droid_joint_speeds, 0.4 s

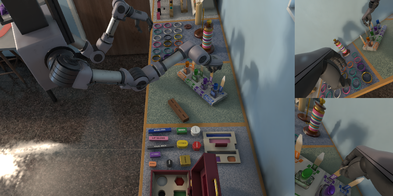R joints 48 -1 56 3 -62 -7, 746 -245 135, 9 0 -100, 99 12 9, 0, tips 15 42 124, 21 53 125, 5 53 125, -12 43 56, -28 41 51. L joints 27 -4 115 14 -100 -17, 560 200 223, 13 -6 -99, -90 42 -14, 38, tips 15 -20 125, 23 -73 125, 5 -73 125, -13 -73 122, -34 -74 110. Torso joints 461. Base. Camera 84 -985 1083, 21 61 -77, 89 -45 -11

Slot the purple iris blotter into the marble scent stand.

[-0.01, 0.00, -0.05, 0.00, 0.07, 0.00, 1.00, 0.000, 0.000, 0.000, 0.000, 0.000, 0.000, 0.000, 0.000, 0.000, 0.000, 0.000, 0.000, 0.000, 0.000, 0.000, 0.00, 0.00, 0.00, 0.00, 0.00, 0.00, 0.60, 0.000, 0.000, 0.000, 0.000, 0.000, 0.000, 0.000, 0.000, 0.000, 0.000, 0.000, 0.000, 0.000, 0.000, 0.000, 0.000, 0.000, 0.000, 0.000]
